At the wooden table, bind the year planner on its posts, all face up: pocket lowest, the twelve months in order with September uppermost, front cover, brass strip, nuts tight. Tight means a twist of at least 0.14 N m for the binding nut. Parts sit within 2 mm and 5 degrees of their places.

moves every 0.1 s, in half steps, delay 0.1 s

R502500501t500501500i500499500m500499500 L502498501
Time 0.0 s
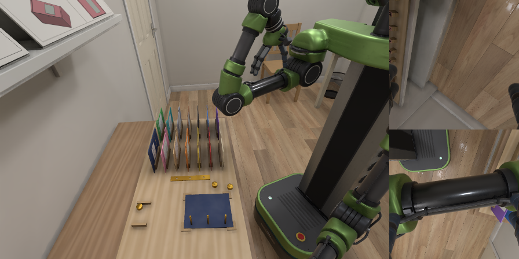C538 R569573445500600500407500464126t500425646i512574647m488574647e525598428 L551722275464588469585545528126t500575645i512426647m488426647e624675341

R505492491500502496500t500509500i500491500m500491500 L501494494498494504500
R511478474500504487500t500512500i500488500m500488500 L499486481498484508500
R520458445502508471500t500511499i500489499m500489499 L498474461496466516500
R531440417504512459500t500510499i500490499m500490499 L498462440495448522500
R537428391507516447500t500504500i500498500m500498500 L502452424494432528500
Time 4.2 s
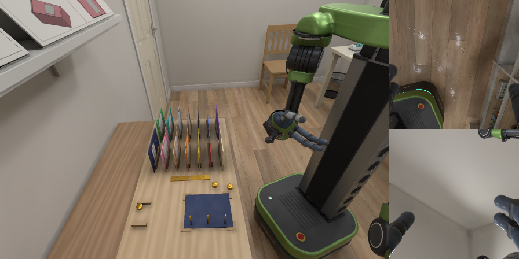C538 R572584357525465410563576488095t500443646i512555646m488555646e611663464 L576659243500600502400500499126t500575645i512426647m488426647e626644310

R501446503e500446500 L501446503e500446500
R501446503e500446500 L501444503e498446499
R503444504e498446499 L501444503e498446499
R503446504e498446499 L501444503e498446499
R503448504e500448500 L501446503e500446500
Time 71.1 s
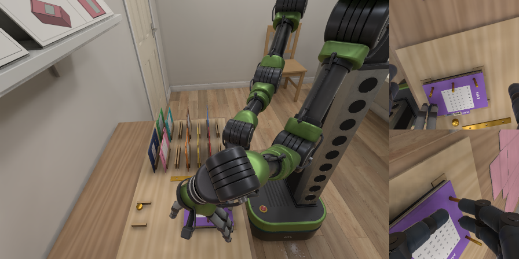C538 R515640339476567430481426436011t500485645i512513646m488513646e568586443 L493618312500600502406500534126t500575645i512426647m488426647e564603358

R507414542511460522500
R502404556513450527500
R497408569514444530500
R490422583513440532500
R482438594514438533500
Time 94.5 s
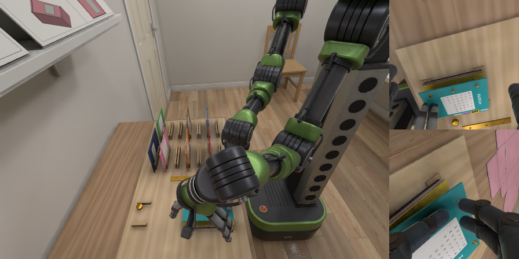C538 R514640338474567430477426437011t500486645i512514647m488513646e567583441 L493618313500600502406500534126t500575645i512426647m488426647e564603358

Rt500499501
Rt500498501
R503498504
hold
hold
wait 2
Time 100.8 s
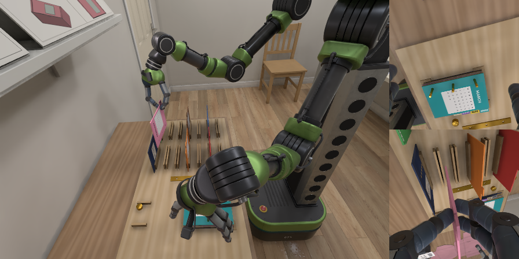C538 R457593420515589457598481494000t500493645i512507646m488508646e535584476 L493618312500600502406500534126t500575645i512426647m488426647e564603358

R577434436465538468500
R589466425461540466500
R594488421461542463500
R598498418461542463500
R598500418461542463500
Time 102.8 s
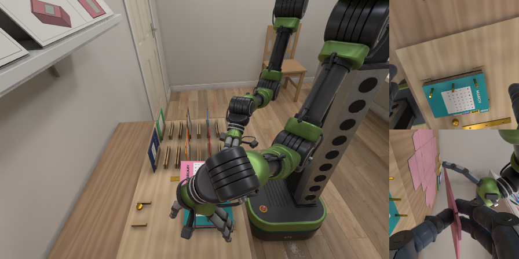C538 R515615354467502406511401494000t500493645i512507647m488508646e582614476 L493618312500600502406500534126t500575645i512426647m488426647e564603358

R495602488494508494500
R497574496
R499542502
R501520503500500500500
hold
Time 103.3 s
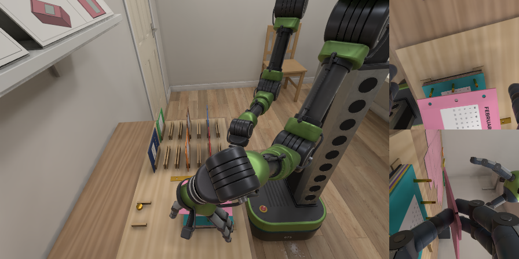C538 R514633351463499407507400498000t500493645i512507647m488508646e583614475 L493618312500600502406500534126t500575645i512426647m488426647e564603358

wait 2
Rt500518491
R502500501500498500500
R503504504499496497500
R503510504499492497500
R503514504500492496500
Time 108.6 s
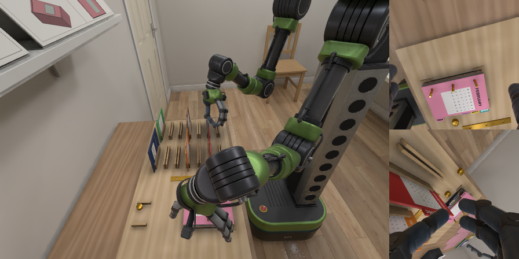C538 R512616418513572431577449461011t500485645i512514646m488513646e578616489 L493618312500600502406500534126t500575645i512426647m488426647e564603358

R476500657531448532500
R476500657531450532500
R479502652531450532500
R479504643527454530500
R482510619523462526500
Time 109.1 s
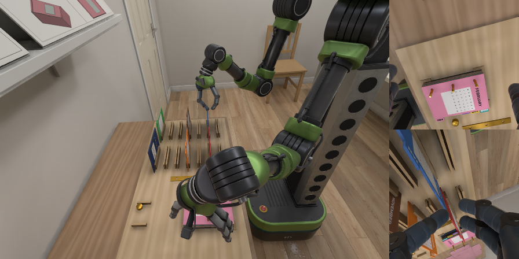C538 R507617450515588454596476485011t500485645i512514646m488513646e578618497 L493618312500600502406500534126t500575645i512426647m488426647e564603358

R486516595518470521500
R491524568513478514500
R495532547511484510500
R498542529
R501548514
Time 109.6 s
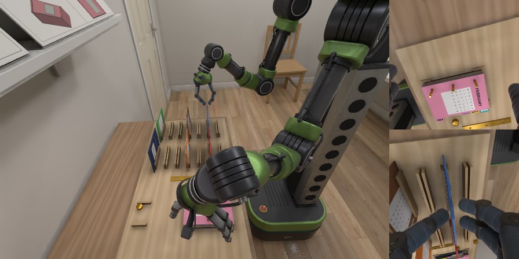C538 R504623468512594467599489503011t500485645i512514646m488513646e583619503 L493618312500600502406500534126t500575645i512426647m488426647e564603358

R502548505
R503544504
R501530503
hold
R502504501
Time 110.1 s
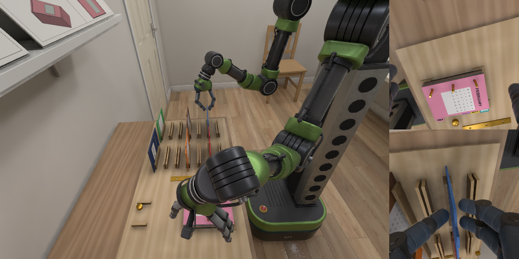C538 R504631468512594468599489503011t500485645i512514646m488513646e588620504 L493618312500600502406500534126t500575645i512426647m488426647e564603358

hold
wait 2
Rt500505500i500496500m500496500
hold
Rt500505500i500496500m500496500
Rt500505500i500496500m500496500
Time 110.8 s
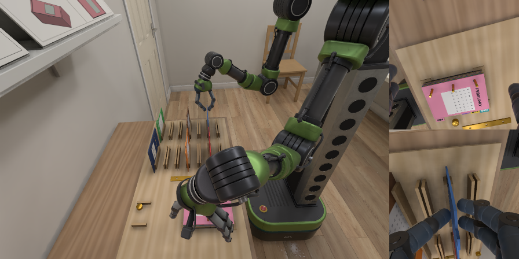C538 R504631468511594468599489503005t500489645i512511646m488511646e588620504 L493618312500600502406500534126t500575645i512426647m488426647e564603358

Rt500505500i500496500m500496500
Rt500499500i500496500m500501500
R501488503t500504498i500497499m500497499
R501470503t500512494i500492496m500490496
R501442503t500520489i500487493m500485493
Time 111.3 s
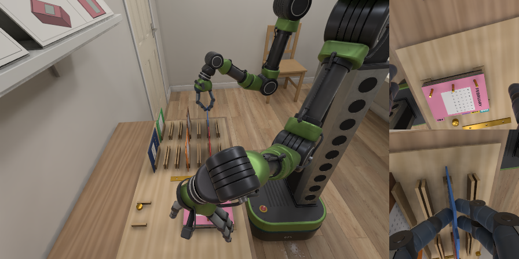C538 R504631468511594468599489503001t500491646i512508647m488509647e588620504 L493618312500600502406500534126t500575645i512426647m488426647e564603358

R504418502496504498500t500520488i500486492m500484492
R503390499492508494500t500520489i500485493
R504364497488512489500t500519490
R504366475480520483500
R510392438473528474500
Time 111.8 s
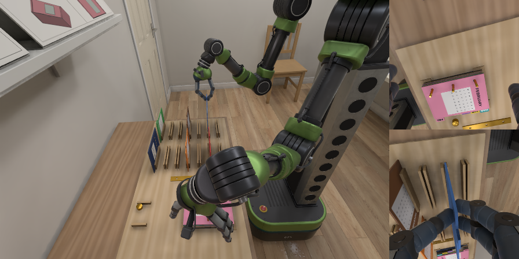C538 R504609468513592463599486499000t500494644i512508646m488508646e572616501 L493618312500600502406500534126t500575645i512426647m488426647e564603358

R518434398467536469500
R524472370462540464500
R526500357461542463500
R525514350461542463500
R525520350461542463500
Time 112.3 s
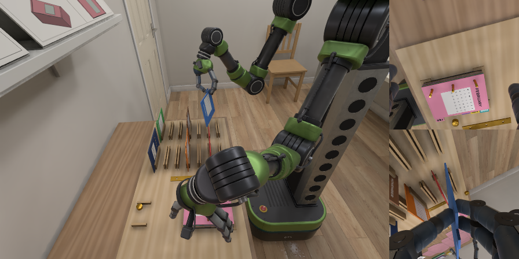C538 R508599443519576437590460479000t500494644i512508646m488508646e569614494 L493618312500600502406500534126t500575645i512426647m488426647e564603358

R526522349461544463500
R526522349460544465500
R528522349458544464500
R528522349458544464500
R529522348458544464500
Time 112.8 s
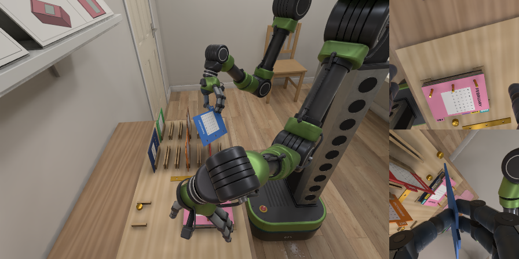C538 R512603413514553416569435470000t500494644i512508646m488508646e575616490 L493618312500600502406500534126t500575645i512426647m488426647e564603358

R529522348460542465500
R528526349460542465500
R524530352460544465500
R520538355461544463500
R509554362460544465500
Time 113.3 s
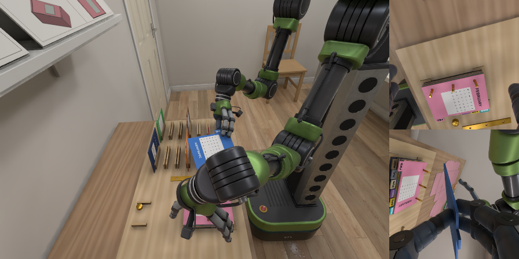C538 R517607380495525403540412475000t500494644i512508646m488508646e581616485 L493618312500600502406500534126t500575645i512426647m488426647e564603358

R497574374460542465500
R487592396463540467500
R482602423469532472500
R485598451478524482500
R490580477
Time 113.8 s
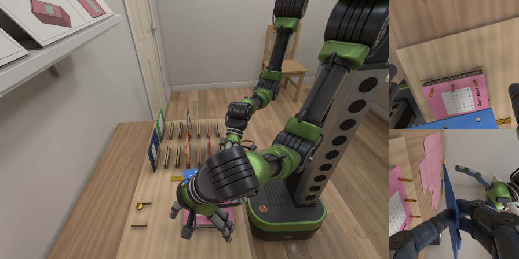C538 R515622355470503405511401493000t500494644i512508646m488508646e583614477 L493618312500600502406500534126t500575645i512426647m488426647e564603358

R498554492495506497500
R500530500t500518491i500484492m500484492
hold
hold
hold
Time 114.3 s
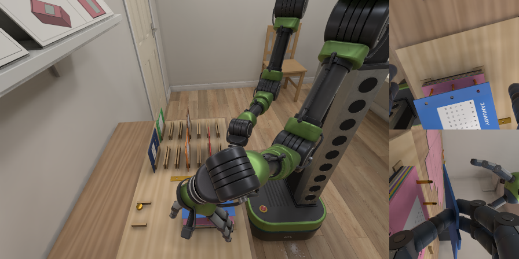C538 R514633351464500407507400498000t500493644i512508646m488507646e583614476 L493618313500600502406500534126t500575645i512426647m488426647e564603358

hold
R501502503504502502500
R503506504505504503500
R503508504507504504500
R503512504
R503512504
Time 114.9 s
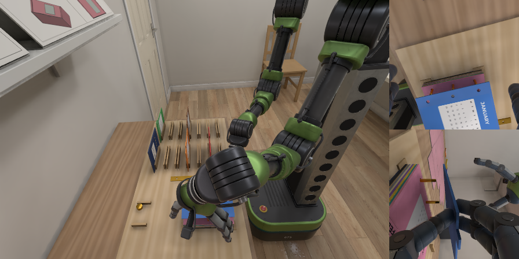C538 R514635351463502407508400495000t500493644i512508646m488507646e583614475 L493618312500600502406500534126t500575645i512426647m488426647e564603358

R504514502502500501500
R504512502
R502512501502500501500
R502508501504500500500
R502506501
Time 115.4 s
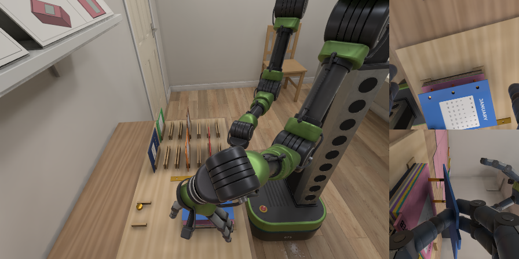C538 R514638352463503407508401493000t500493644i512508646m488508646e583613475 L493618312500600502406500534126t500575645i512426647m488426647e564603358

R502502501504500500500
hold
hold
hold
R502498501504500497500t500513493i500488494m500488494
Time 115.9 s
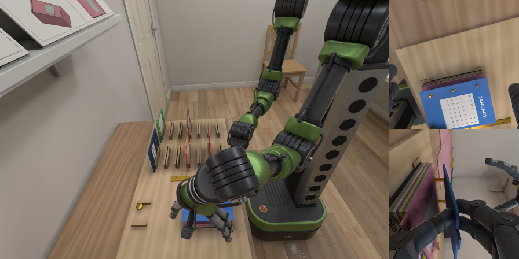C538 R514639351463506407508401491000t500493644i512508646m488508646e583613475 L493618312500600502406500534126t500575645i512426647m488426647e564603358

R502498501507498495500t500505498i500496498m500496498
R500498500514496491500t500499500i500501500m500501500
R500500500520496488500t500498500i500502500m500502500
R500502500524494485500t500497500i500503500m500503500
R501504503524494485500t500497500i500503500m500504500
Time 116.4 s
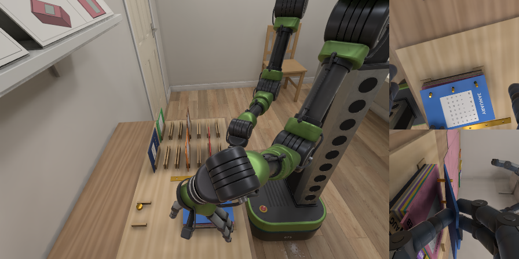C538 R514640351465516408503402482002t500491645i512510646m488510646e581612473 L493618312500600502406500534126t500575645i512426647m488426647e564603358

R505504516519496490500t500497500m500503500
R512506533513498493500i500501500
R515506544508500498500
R518508548505500498500
R517506545
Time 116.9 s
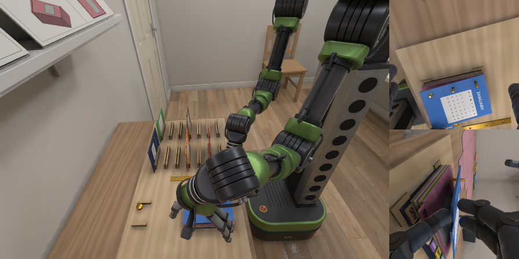C538 R516641357468529410497404471008t500488645i512513646m488513646e581613474 L493618312500600502406500534126t500575645i512426647m488426647e564603358

R514506537503500499500
R510502523t500499500
Rt500498500i500501500m500501500
hold
hold
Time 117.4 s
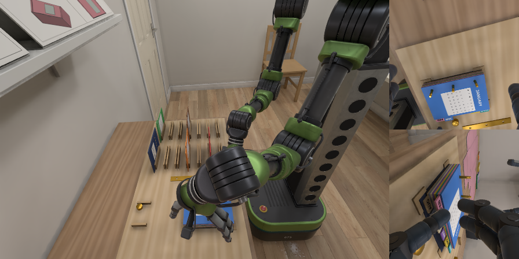C538 R517642362468530410497405470010t500486645i512513646m488513646e583615478 L493618312500600502406500534126t500575645i512426647m488426647e564603358

hold
R502482508504494505500
R503464515509486509500
R504436527514476516500
R505416537520466522500
R503406549526458527500
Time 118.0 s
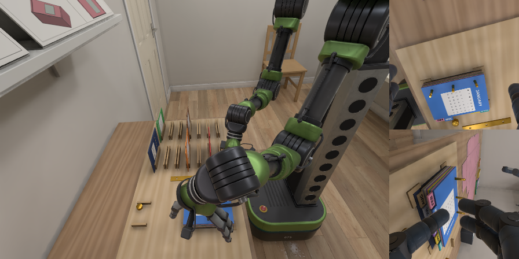C538 R518636364475533409506407464011t500486645i512513646m488514646e583615478 L493618312500600502406500534126t500575645i512426647m488426647e564603358

R500408556529452531500
R496422563531450532500
R491436568530448534500
R487452572531448535500
R483464575531448535500
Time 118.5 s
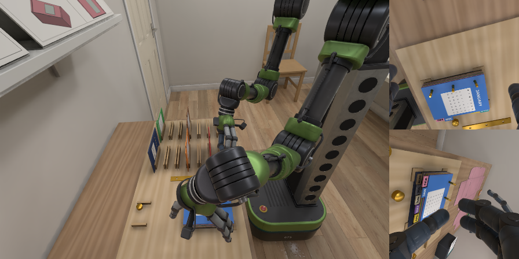C538 R518620377497549413540421454011t500486645i512513646m488514646e579613478 L493618312500600502406500534126t500575645i512426647m488426647e564603358

R479478577531448535500
R476488580532448533500
R476494580532448533500
R473496581531450535500
R475498582531450535500
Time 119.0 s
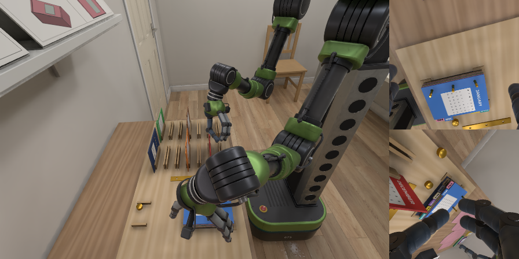C538 R513617393513569429574445461011t500486645i512513646m488514646e573612478 L493618312500600502406500534126t500575645i512426647m488426647e564603358

R475500582531448535500
R476500580531448535500
R477502578531450535500
R479506575529452531500
R481512569527456530500
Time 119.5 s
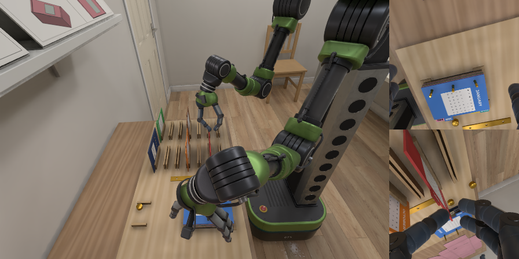C538 R507617410515586452595474483011t500486645i512513646m488514646e571612481 L493618312500600502406500534126t500575645i512426647m488426647e564603358

R485522558522464523500
R490532545517472518500
R494542528510484512500
R499548515505492507500
R501550507
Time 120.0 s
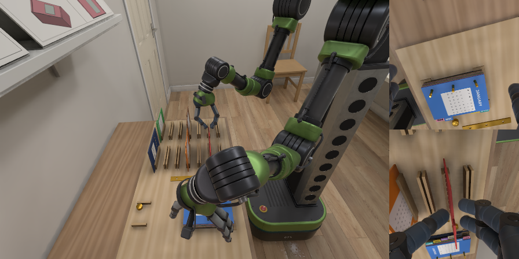C538 R504624421512594467599489503011t500486645i512513646m488514646e574614484 L493618312500600502406500534126t500575645i512426647m488426647e564603358

R501546503
R502530501
hold
hold
hold
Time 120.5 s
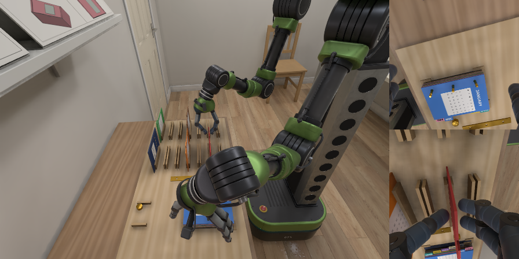C538 R504631421511594468599490503011t500486645i512513646m488514646e577615487 L493618312500600502406500534126t500575645i512426647m488426647e564603358

hold
Rt500504500i500496500m500495500
hold
Ri500496500
Rt500504500i500495500m500495500
Rm500495500
Rt500501501i500495500m500495500
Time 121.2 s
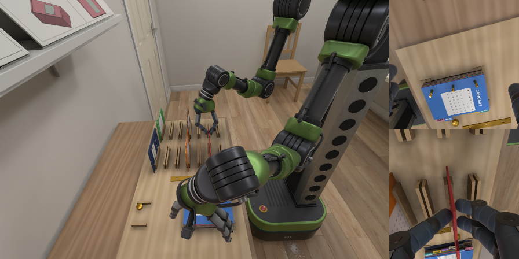C538 R504631421511594468599490503001t500490645i512508647m488508647e577615487 L493618312500600502406500534126t500575645i512426647m488426647e564603358

R503488504t500503498i500497498m500497498
R504468502t500512494i500492496m500492496
R502440501498502499500t500519489i500487493m500487493
R502412501496504495500t500519489i500486493m500485492
R505402491488512489500
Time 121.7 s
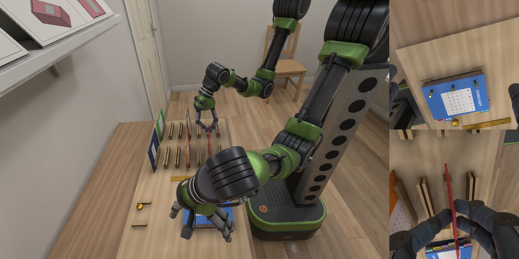C538 R504625421511594467599489503000t500492644i512506646m488507646e574614485 L493618312500600502406500534126t500575645i512426647m488426647e564603358

R508406472477524479500t500518491
R515428451468536470500i500486493m500485492
R520456436462542464500
R523478426459544462500
R525492423459544462500
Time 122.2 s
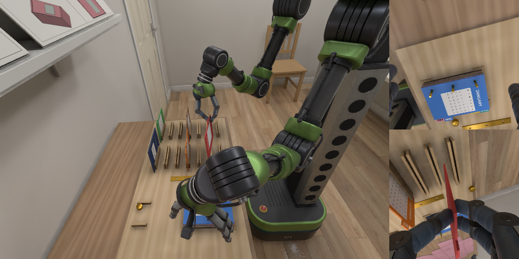C538 R506610413517585450596474488000t500492644i512506646m488506646e568611481 L493618312500600502406500534126t500575645i512426647m488426647e564603358

R526498421459544462500
R526500421459544462500
R526502421459544462500
R526502421459544462500
R527502419459544462500
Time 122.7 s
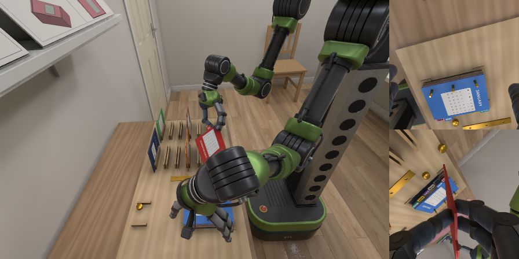C538 R511609395516561422577443472000t500492644i512506646m488506646e571612481 L493618312500600502406500534126t500575645i512426647m488426647e564603358

R527502419458546464500
R527506419458546464500
R525508418459546462500
R523514417459544462500
R520520415459544462500
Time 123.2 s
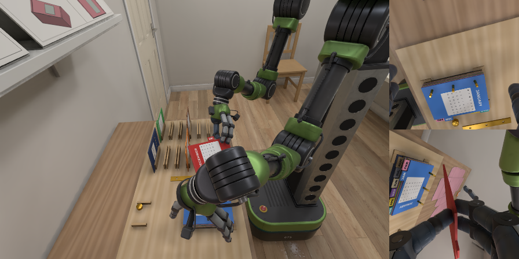C538 R516609375498529404545415473000t500492644i512506646m488506646e580615481 L493618312500600502406500534126t500575645i512426647m488426647e564603358

R512536413460544465500
R501558412460544465500
R489578417463540467500
R484594428468534472500
R484594449477526479500
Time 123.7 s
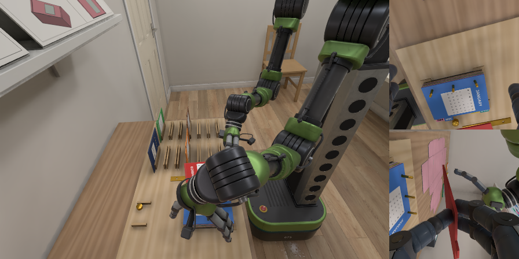C538 R516618358474507404517402488000t500492644i512507646m488506646e583615479 L493618312500600502406500534126t500575645i512426647m488426647e564603358

R490582472
R496558491
R500532500498502499500
hold
hold
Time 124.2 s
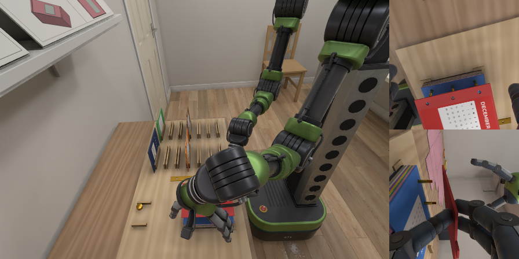C538 R514633351464500407507400497000t500492644i512507646m488506646e583614476 L493618312500600502406500534126t500575645i512426647m488426647e564603358

hold
R501498503
hold
hold
hold
R501496503
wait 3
R504502502503500504500
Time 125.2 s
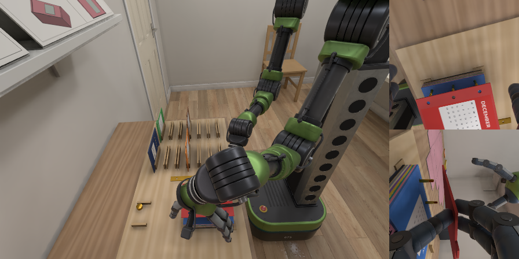C538 R514634352464501407507400497000t500492644i512507646m488506646e583614476 L493618312500600502406500534126t500575645i512426647m488426647e564603358

R504506502504500505500
R504510500505500503500
R504512502504500502500
R504512502
R502512501
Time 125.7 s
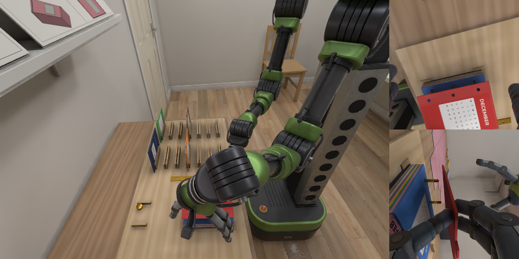C538 R514636351464502407508401494000t500492644i512507646m488506646e583613475 L493618312500600502406500534126t500575645i512426647m488426647e564603358

R502512501
R502510501502500501500
R502508501504500500500
R502504501506500501500
hold
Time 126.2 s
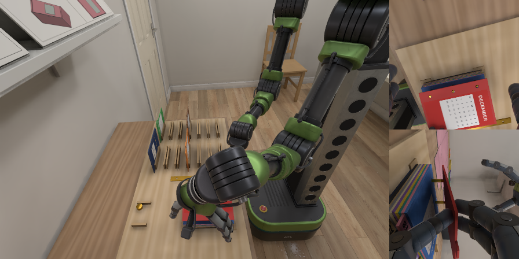C538 R514638351464504407509401492000t500492644i512507646m488506646e583613475 L493618312500600502406500534126t500575645i512426647m488426647e564603358

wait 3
Rt500517492i500485493m500484492
hold
R504498500
hold
hold
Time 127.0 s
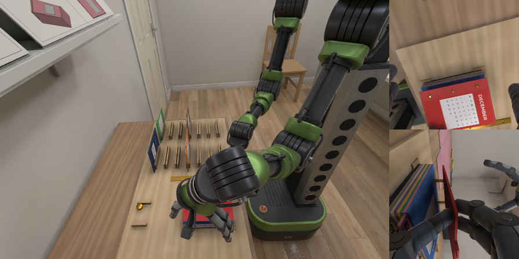C538 R514639351464505407509401491000t500492644i512507646m488506646e583613475 L493618312500600502406500534126t500575645i512426647m488426647e564603358

hold
R502498501504498497500t500509496i500492496m500492496
R502500501507498495500t500501500i500499500m500499500
R500500500512498490500t500499500i500501500m500501500
R500502500517498489500t500497500i500502500m500502500
R500502500521496486500t500496500i500503500m500503500
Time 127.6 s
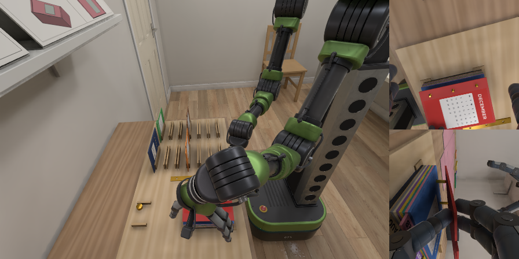C538 R514639351465512407505401485001t500490645i512509646m488508646e581612473 L493618313500600502406500534126t500575645i512426647m488426647e564603358

R502504505523496487500i500503500m500503500
R506504519516498491500
R513506536510498494500
R516506547506500497500
R518504548
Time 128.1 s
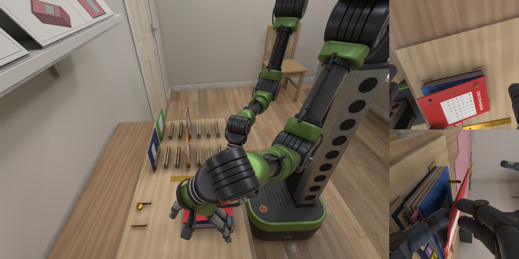C538 R515641354468525408499403475007t500487645i512512646m488511646e580612473 L493618312500600502406500534126t500575645i512426647m488426647e564603358

R516504542503500499500
R514504534503500499500i500501500m500502500
R510502523t500499500i500502500
Rt500499501m500502500
hold
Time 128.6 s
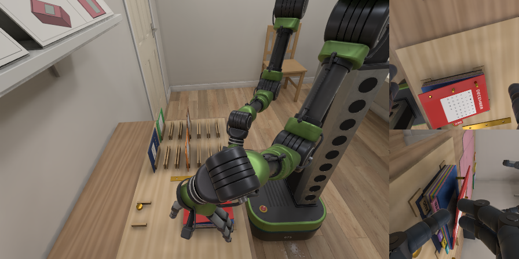C538 R518642362468527409498404472009t500486645i512513646m488513646e584615479 L493618312500600502406500534126t500575645i512426647m488426647e564603358

Rm500501500
Rt500499500
hold
R502490501
R502474501
R496462491505500498500
R487456473514502494500
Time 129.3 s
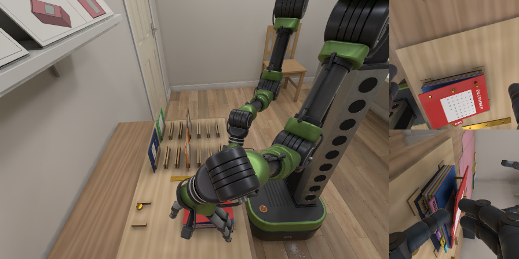C538 R518639362468528409497404472011t500485645i512513646m488513647e584615478 L493618312500600502406500534126t500575645i512426647m488426647e564603358

R478464452524502488500
R469476434532504483500
R462486426537504481500
R462492423540506480500
R466492428538506479500
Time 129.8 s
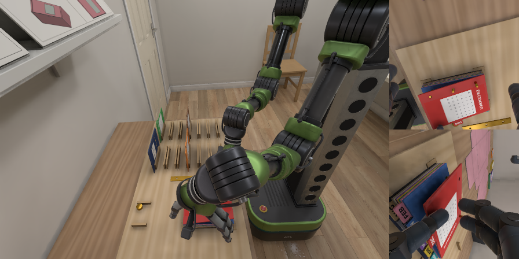C538 R512635350470547417488412454012t500485645i512513646m488514647e575605463 L493618312500600502406500534126t500575645i512426647m488426647e564603358

R472494438534504482500
R479498455525502486500
R486506470518502491500
R494512486
R499514497
